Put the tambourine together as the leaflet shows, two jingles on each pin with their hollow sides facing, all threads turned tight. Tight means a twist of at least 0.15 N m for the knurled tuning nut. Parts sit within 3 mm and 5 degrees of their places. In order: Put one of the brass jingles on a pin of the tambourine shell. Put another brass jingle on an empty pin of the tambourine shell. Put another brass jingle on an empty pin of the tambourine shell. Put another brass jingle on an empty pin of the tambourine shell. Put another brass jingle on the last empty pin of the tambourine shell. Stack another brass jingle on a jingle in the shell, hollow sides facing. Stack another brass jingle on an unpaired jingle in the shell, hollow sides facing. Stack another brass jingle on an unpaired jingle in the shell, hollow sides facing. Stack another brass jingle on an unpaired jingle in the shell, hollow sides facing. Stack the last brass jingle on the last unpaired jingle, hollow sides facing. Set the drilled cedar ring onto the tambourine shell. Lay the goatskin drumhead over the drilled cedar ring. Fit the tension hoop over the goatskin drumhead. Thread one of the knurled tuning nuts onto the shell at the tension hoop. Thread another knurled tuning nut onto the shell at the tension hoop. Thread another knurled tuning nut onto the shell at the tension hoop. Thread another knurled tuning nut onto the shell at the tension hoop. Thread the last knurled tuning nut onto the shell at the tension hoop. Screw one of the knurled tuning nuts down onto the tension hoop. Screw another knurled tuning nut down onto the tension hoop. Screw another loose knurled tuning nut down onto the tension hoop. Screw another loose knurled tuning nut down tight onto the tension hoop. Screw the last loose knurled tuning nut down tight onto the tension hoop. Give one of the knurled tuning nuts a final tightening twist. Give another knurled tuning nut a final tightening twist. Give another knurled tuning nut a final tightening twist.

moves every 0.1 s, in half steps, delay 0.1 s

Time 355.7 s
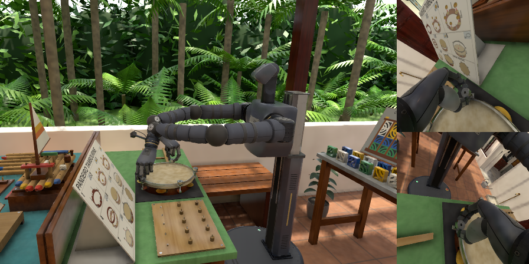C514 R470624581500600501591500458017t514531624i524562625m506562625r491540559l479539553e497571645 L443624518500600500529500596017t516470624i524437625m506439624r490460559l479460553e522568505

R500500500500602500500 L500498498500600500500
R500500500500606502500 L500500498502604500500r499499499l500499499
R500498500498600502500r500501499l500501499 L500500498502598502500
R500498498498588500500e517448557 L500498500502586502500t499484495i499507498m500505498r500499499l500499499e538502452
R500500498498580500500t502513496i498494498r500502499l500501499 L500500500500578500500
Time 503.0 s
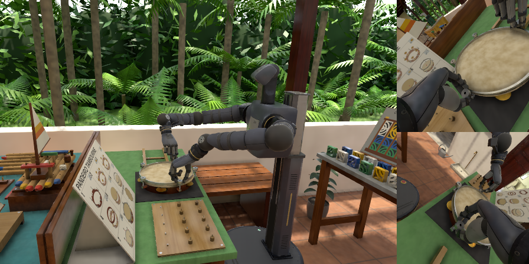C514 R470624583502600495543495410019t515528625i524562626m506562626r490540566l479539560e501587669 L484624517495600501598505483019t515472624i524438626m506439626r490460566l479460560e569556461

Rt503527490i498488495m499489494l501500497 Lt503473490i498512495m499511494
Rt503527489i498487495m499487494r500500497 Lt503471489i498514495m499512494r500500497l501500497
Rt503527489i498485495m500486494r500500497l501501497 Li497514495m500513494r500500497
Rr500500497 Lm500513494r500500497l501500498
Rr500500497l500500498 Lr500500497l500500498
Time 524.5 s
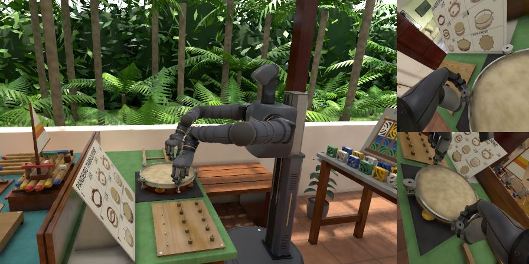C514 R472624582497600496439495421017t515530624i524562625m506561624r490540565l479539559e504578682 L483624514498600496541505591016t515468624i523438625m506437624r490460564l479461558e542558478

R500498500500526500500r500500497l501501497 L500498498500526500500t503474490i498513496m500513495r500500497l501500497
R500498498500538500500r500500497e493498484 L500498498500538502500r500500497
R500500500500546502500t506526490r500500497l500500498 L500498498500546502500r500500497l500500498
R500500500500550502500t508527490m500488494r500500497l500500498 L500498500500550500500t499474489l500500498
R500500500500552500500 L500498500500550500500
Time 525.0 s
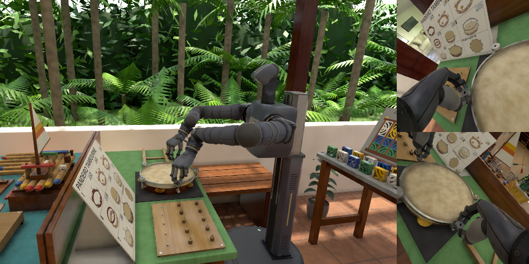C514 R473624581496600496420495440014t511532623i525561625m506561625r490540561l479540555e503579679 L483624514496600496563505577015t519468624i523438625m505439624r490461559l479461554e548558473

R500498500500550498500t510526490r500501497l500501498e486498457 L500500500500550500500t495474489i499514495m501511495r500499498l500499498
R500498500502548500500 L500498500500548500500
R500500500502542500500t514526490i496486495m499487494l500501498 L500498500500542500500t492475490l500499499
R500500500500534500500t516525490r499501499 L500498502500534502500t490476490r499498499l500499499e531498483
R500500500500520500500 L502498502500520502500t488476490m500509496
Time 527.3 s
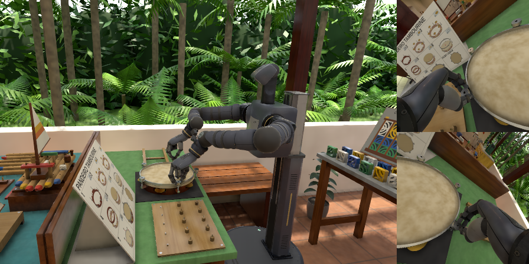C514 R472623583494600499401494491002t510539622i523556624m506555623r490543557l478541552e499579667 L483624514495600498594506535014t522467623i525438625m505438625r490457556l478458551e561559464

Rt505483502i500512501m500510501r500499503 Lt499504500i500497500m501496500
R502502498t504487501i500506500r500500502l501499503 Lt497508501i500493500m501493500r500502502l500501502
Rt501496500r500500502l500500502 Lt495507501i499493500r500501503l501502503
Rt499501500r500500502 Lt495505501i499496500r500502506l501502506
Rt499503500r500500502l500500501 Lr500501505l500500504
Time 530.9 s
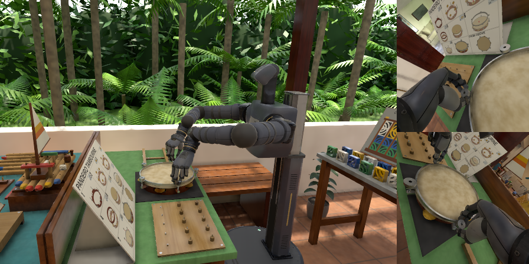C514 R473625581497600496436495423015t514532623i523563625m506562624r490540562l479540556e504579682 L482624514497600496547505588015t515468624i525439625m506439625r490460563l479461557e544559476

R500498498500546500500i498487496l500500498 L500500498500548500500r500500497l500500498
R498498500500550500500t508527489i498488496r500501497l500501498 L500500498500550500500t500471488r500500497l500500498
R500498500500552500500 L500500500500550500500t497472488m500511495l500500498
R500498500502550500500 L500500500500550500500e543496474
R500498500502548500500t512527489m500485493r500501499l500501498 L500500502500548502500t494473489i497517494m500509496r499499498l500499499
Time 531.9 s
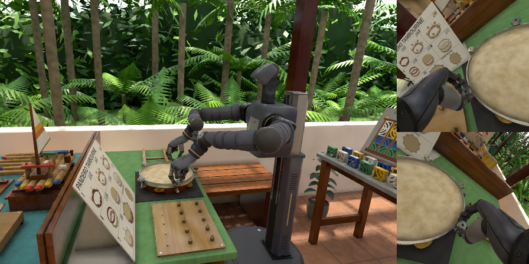C514 R473625581495600499401495488015t511532623i523559624m508565626r490542556l478542551e499581666 L482624514495600498595506531012t526467623i525437626m505443624r490459557l478459551e562559464

R498500504502502500500 Lt483477490m501506497
hold
Rt512528488m498481491r500501500 Lt483477490m501506497
R500500500500500500500
hold
R500500502
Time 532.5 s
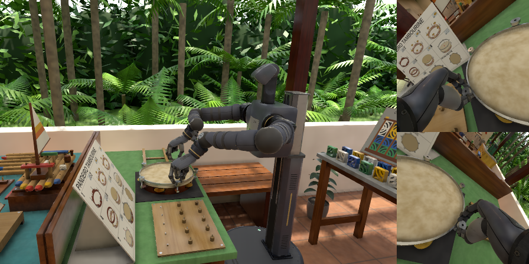C514 R473625581495600499401495488015t513532624i523559624m507565626r490543556l478542551e499581665 L482624514495600498595506532012t525467624i525436626m505443624r490458556l478459551e562559464

hold
R500500500500500500500
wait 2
Li497518494m501505498
Rt511526490i499494498m498482492 Lt486478491i497517494
Rt506513496i499497499m499491496 Lt495490497i498508498m501502499
Rt500499500i500501500m501500500 Lt500501500i499500500m500500499
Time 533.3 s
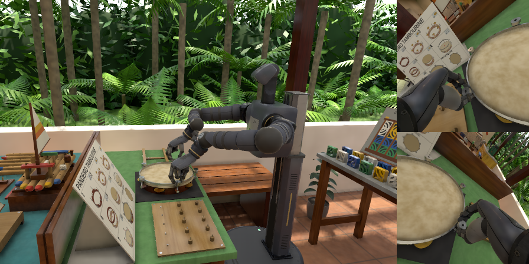C514 R473625581495600499401495487015t514532624i523559624m507565626r490543556l478542551e499581666 L482624513495600498595506532012t525467624i526436626m505443624r490458556l478459551e562559464

Rt500498500i500502500m500501500 Lt500502500i500499500m500498500
Rt500498500i500503500m500502500 Lt499503500i500498500m499497500
Rt501497500i500504500m500504500 Lt498503500i500497499m500496500
Rt501493500i500508501m500507500r500499502l500499502 Lt495509500i500492499m500490500r500501502l500501501
Rt502493500i500507501m499504500r500497504l500499503 Lt493509500i499492499m501488500r500501504l500501503
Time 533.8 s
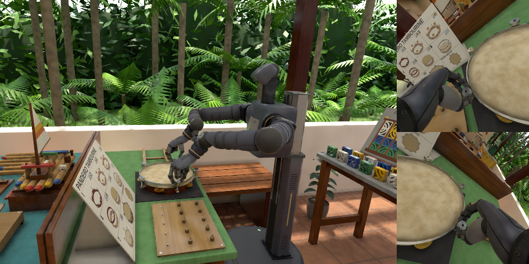C514 R473625581495600499401495488022t513528624i523562624m507568626r490543556l478542551e499581665 L482624514494600498595506531020t526471624i525433626m505439624r490458556l478459551e562559463

Ri500505501r500498506l501497504 Lt493507501i499495500m501491501r500503505l501503504
Rt501499500i500503500r500499504l501499505 Lt494503501i499499500r500501506l501501505
hold
Rr500500502l500500503 Lt498500500r500499503l500500502
Rr500500502 Lt499500500r500500502l500500502
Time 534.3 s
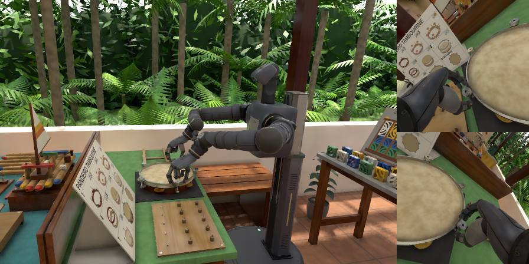C514 R473625581495600499401495488034t515522624i523570625m506572626r490540562l479539557e499581665 L482624514495600498595506531038t516480625i524426626m506427625r490460563l479461557e562559463

R500498502500496500500r500500502l500500502 L500488500502500496500r500500502
R500498504500490500500r500500502 L500470500502500494500t499500500l500500502
R498498504500478500500r500500502 L478462505502504494500
R498500504500466500500 L445468511502510494500
R498500504500460500500 L417478516500516496500
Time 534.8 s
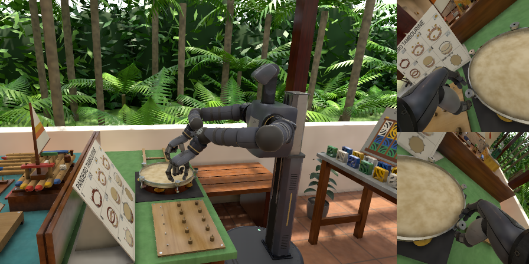C514 R473625581495600499402495479034t515522624i523571625m506572626r490540565l478539559e500580668 L481619514498600500595502530038t515480625i524426626m506427625r490460566l478461559e562557464

R498502504498458500500 L401490519500518498500e436488541
R500500504498464500500 L397496519500520500500e434492547
R500498502500476500500 L397496519500520502500
R500498500500486500500 L405498518500520502500
L417500514500518502500
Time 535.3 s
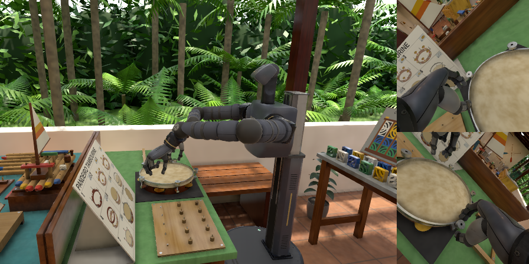C514 R473625582496600497414495449034t515522624i523571625m506572626r490540566l478539560e502580677 L455616519500600500599500513038t515480625i524426626m506427625r490460566l478461560e545555475

L442506509500512502500
L468514507
L488516501
L498510500500500500500
hold
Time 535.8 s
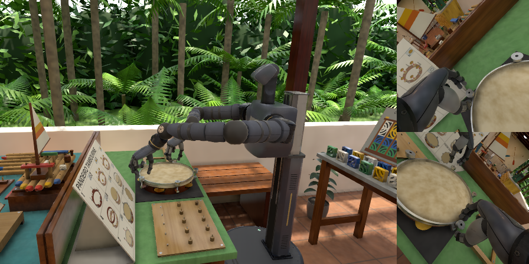C514 R473625582496600497416495447034t515522624i523571625m506572626r490540566l478539560e502580678 L441618521500600500600500504038t515480625i524426626m506427625r490460566l478461560e536559483

hold
hold
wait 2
Rt500504500i500496500m500494499 L496502500500500506500t500498500i500501500
Rt500511500i500489500m500487499 L492504502499500512500t500494499i500503500m500502500r500500499l501500499
Rm500487500 L496512502t500498500i500502500m500501500r500501500l501500500e502498498
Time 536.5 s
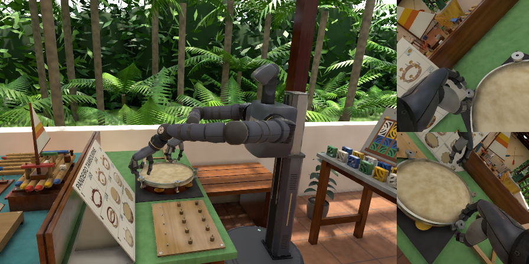C514 R473625582496600497415495447032t515523624i523570625m506571626r490540566l478539560e502580678 L441619522498600500600502504038t515479625i524426626m506427625r490460566l478461560e536559483

Rt500510500i500491500m500495500 L500516502e498500502
Rt501504499i500499500m500498499 L498518502r500500501
Rt502515495i499494498m499493496r500500498l501500498 L500520500
Rt503525490i498489495m499487493r500500497 L500514500
R500500500500502500500t503528489i498487495m499486493r500500497l501500497 L500508500
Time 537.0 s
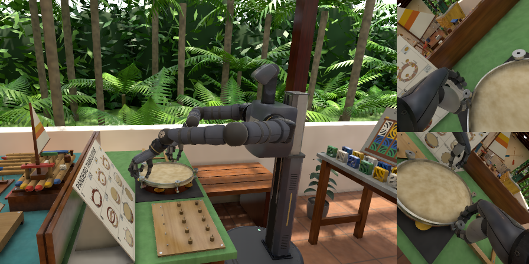C514 R473625582496600497415495447018t515529624i524562626m506562626r490540566l478539559e502580678 L440623522495600500600505504034t515477625i524428626m506428625r490460566l479461559e536560483

R500500500500514500500t503529489i498486495m499485494r500500497 L500504500
R500498500500526500500r500500497l501500498e493496482
R500498500500540500500t502521493i498490497m500488495r500500497l500500498
R500500500500552500500t502520493i498491497r500500497l500500498
R500500500500556500500t504520493r500501497l500500498
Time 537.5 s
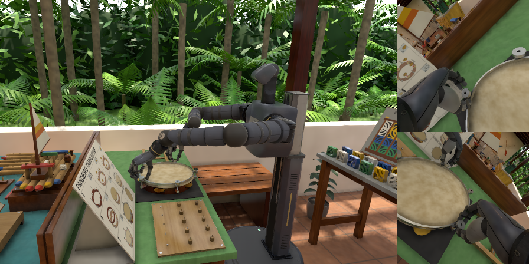C514 R473625582496600498407495463016t514531624i524561625m506562626r490540561l479540555e501580674 L440624522495600500600505504034t515477625i524428626m506428625r490460567l479461560e536561483

R500500500502554500500t505521492m499487494r500501497l500501498
R500500500502554500500t508524491i497489496m499485493l500501498e489500443
R500500500500552500500t510526490i497488496m499484493r500501498
R500498502500546500500t512527490m499483492l500501499
R502498504500538500500i497489496m499482492r500502499l500501499e496494462
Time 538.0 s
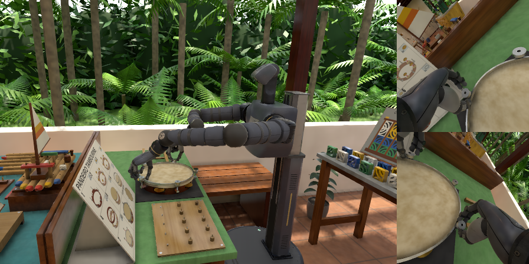C514 R473625581495600500402495517013t508532623i525558625m507563626r490541557l478541552e498582657 L440624522495600500600505504034t515477625i524428626m506428625r490460567l479461560e536561483

R502500504502522500500t515527489
R500500502502508500500t517526490i497492497
Rt518525491m498483492
Rt519524491i497493497
Rt520523491
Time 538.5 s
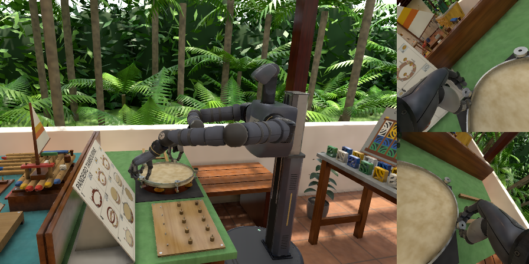C514 R473625581495600502405495530013t507532623i525557624m507563626r490543556l478542551e498581654 L440624522495600500600505504034t515477625i524428626m506428625r490460567l479461560e536561483

hold
R500500504t519523491i497493497m499484492 L500500502
hold
Rt518525491i497492497m500483492
Rt511525490i498491496m500481491 L500500502
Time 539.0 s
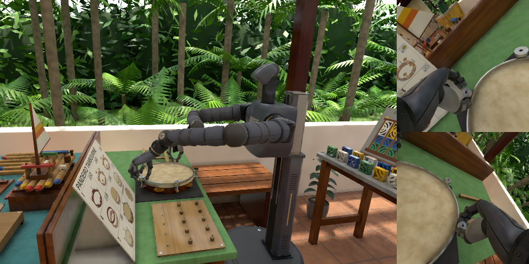C514 R473625581495600502405495529013t517532624i523557624m505563626r490543556l478542551e498581654 L440624522495600500600505504034t515477625i524428626m506428625r490460567l479461560e536561483

Rt510527489i498490496m499479490 Lt500501499
hold
Rt505514496i498495499m501490496 L500500504t500491500i500509500m500508500
Rt501500500i500501500m504500500 L500500508t500489500i500512500m500512500
Rt500498500i500502500m503502500 L500500510t500490500i500513500m500512500
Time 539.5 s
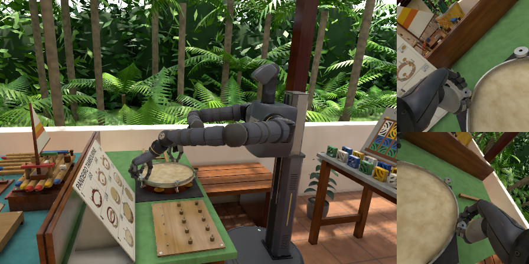C514 R473625581495600502405495529013t517532624i524557625m504562626r490543556l478542551e498581654 L440624522495600500600505504026t515474624i524433626m506433625r490460567l479461560e536561483

Rt500498500i500503500m501503500 L500500506t501502500i500506500m500505500
R500500502500494500500t500497500i500504500m501504500 Lt502495499i499504499m500502499r500500499
R500500502500480500500t500493500i500509500m501507500r500499502l500499501 Lt503482494i498508496m500506496r500500497l500500498
R502500504500458500500t499491500i500510500r500497503l500499503 Lt504471490i497512495m500511495l500500497
R502500504498436500500t499495500r500498506 Lt504469488i497514494m499512494r500500497
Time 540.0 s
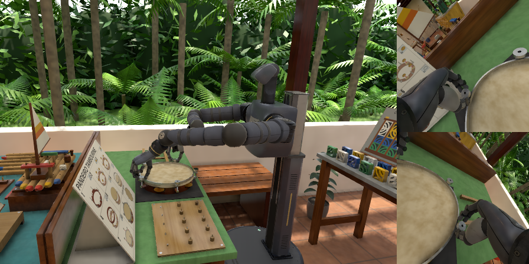C514 R473625582495600501402495520028t517525624i524566625m506570626r490542557l478541552e498580656 L440624523495600500600505504017t514471624i524439626m506439625r490460565l479461558e535561484

R502500504498426500500t499499500m500501499r500499504l501499506e512484577 L500500502500508500500i497515495m499513494r500500497l501500497
R502500504500422500500r500500503 L500500502500524500500i498516494r500500497
R500498502500430500500i500501501r500500502 L500498500500540500500r500500497l501499498
R500498502498448500500r500500502l500500502 L500498500500552502500r500500497l500500498
R500498502498470500500r500500502 L500500500500558502500
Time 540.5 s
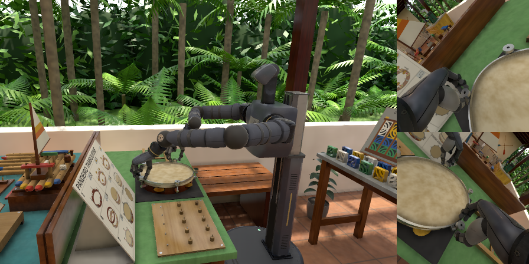C514 R473625582495600498410495456034t516522624i524571625m506571625r490540563l479540558e501578674 L440624523495600501598505482015t514470624i525439626m505440625r491460560l479460554e536562482

R502498502498488500500r500500502 L500500500500562500500t505472489r500499497l500500498
Rr500500502 L500498500500562500500
R500500500 L500498500500560500500
R500500500500500500500 L502498500500556500500r499499499l500499499
L502498500500548500500
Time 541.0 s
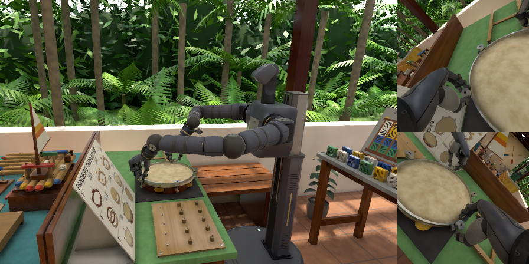C514 R473625583495600497415495448034t516522624i524572626m506571625r490540566l478540559e502578678 L440624523497600504570505429015t514469624i525439626m505440625r490459557l479460552e533573486

L502498500500534502500t504473490r499499499
L502498500500516502500
Lr500498499l500499499
hold
hold
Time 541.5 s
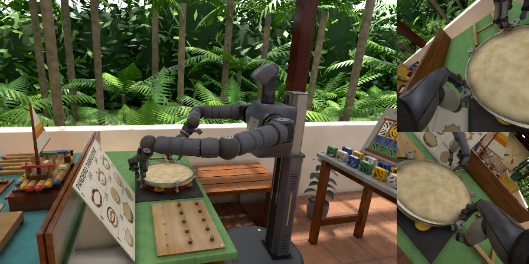C514 R473625583495600497415495448034t516522624i524572626m506571625r490540566l478540559e502578678 L440624523497600505558506419015t513469624i525439626m505440625r490457556l478459551e531575489

Rt499507500i499491500m500492500 Lt502486496i498508497m500506497
R502500500t499511500i499487500m500489500 Lt501500500i500500501m500501500r500501500l500501501
Rt500511500i500487499m500488500 Lt500501500i500498500m500499500
Rt500499500i500493499m500495500 L502500500t500502500i500498500m500498500
Rt501505499m500498499 Lt500503499i500497499m500497499
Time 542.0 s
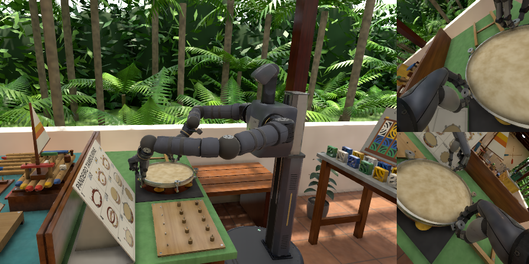C514 R473625583495600497415494448018t515528625i524561626m506562626r490540566l478540559e502578678 L440624523497600505559506419019t513472624i525437626m505438625r490458556l478459551e531575489

R502500500t502517494i498491496m500494496r500501498l501500498 Lt501507500i500491500m500492500r500501502l501500502
Rt503528490i497487495m499489494r500500497 Li499492499m501491500r500501504l501500503
Rt504530488i497485494m499488494l501500497 Lt501503501i499495500m501494501l501501503
Ri497483494m499487494r500500497 Lm501498500r500501506l501501505
Rt504528489r500500497l500500498 Li499500500l500501504
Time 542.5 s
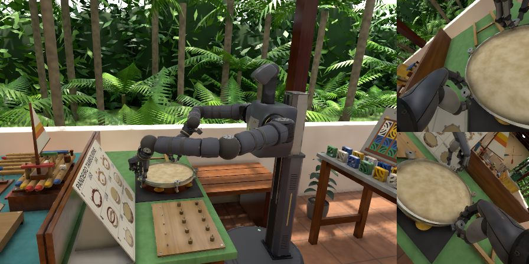C514 R473625583495600497415495448016t514530624i524561626m506561625r491540563l479540557e502578678 L440624523497600505559506419035t514478624i524429626m506428626r490459560l479460554e531575489

Rr500500497l500500498 Lt501500500r500500504l500500504
Rm500487494r499500497l500500498 Lr500500502l500500502
L500498500500492500500r500500502e504488492
Rt505528489r500501497l500501498 L500498500500476500500
L500498500498458500500
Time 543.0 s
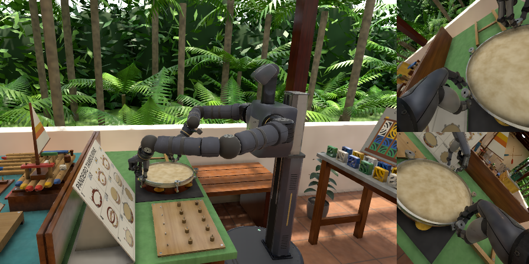C514 R473625583495600497415494448016t514530624i524561626m506561625r490540559l479540554e502578678 L440624523497600504563505422034t515478625i524429625m506428625r490460566l478461559e531574488

Rt505525491i497485494m499489495r500501498l500501498 L502500500498444500500e524462467
Rt504520494i497488496m499491497r499501499 L502500502500436500500
R502498500500508500500l500501499 L502500502502434500500
R502498500500518500500r500502499 L500500504502434500500
R500500500500526500500m500490495 L500498504502438500500
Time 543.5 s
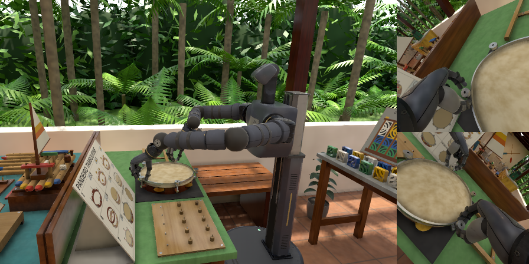C514 R473625582495600497413495452016t514530624i524561626m505562626r490541556l478542551e502578678 L440625523495600501594505466034t514478624i524429625m506428625r490460566l479461559e537564482

R500500500500538500500e489498467 L500498506502448500500
R502500500500550500500t505522492 L500498506500460500500t505500500
R502500500500556500500t505520494i499491497m500491496 L500500506500476500500t507501500
R500500500502556500500t506522492i499490496m500488495 L500500502t502500500
R500498500502554500500t507525491i498488495m499485493e489502443
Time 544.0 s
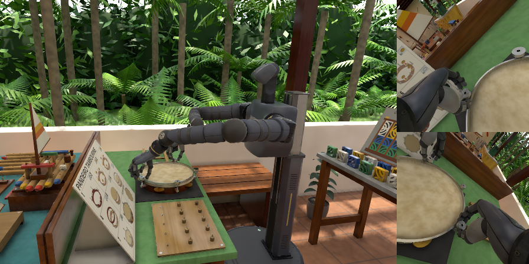C514 R473625582495600499401495491015t512531624i524558625m506563626r490543556l478542551e499579668 L440624523494600500600506502034t516478624i524429625m506428625r490460566l479461559e535557485

R502498500500550500500t509528489i497487495m499484492
R502498500500544500500 Lt499500500
R500498500500536500500t513526490m500483492e496494462
R500498502500522500500t515526490i497489496
hold
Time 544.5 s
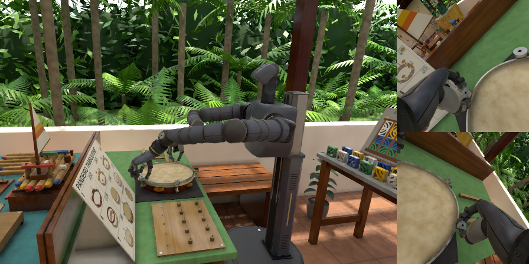C514 R473625582495600501405495531013t507532623i524556625m507563625r490543556l478542551e498580655 L440624523495600500600505502034t515477624i524429625m506428625r490460566l479461559e535557485

Rt517525490i497491496m498484492
Rt517524491i497491496m498484493
Rt516523491m498485493
Rt513522493m499486494 Li500501500m500501500
Rt507511497i498496498m500493497 L500500502t500492500i500509500m500509500
